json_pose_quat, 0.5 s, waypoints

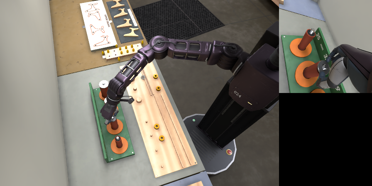R 590 -373 123, -9 -2 -100, 97 23 -9, 18, tips 14 17 91, 14 59 92, 5 38 54, -8 36 47, -19 36 43. Base. Camera 761 17 1028, -35 -39 -85, -75 66 1
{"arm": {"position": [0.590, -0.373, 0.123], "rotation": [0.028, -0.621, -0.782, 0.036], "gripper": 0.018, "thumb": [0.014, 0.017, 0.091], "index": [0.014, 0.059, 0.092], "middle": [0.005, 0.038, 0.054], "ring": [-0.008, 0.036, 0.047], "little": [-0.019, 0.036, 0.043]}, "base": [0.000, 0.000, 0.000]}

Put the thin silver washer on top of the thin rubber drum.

{"arm": {"position": [0.590, -0.373, 0.122], "gripper": 0.026, "thumb": [0.014, 0.012, 0.091], "index": [0.013, 0.064, 0.092], "middle": [0.005, 0.038, 0.053], "ring": [-0.008, 0.036, 0.048], "little": [-0.018, 0.036, 0.043]}}
